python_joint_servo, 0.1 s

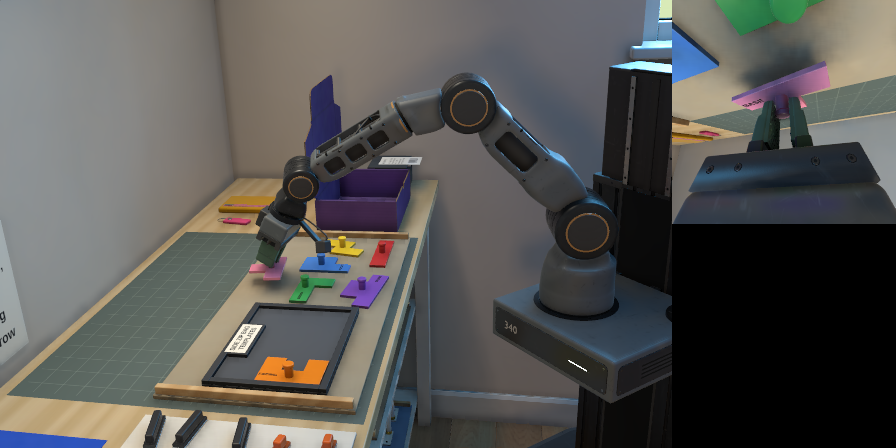R joints 35 36 84 -12 35 24, 541 -367 884, 29 -35 -89, 77 64 0, 16. Torso joints 387. Base. Camera 1067 900 1451, -45 -82 -35, -87 49 -6
arm.servo_j([0.613, 0.620, 1.463, -0.215, 0.613, 0.417])
arm.gripper.move(0.016)
torso.move(0.387)
base.move(0.000, 0.000, 0.000)

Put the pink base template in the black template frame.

arm.servo_j([0.578, 0.571, 1.500, -0.123, 0.608, 0.234])
arm.gripper.move(0.008)
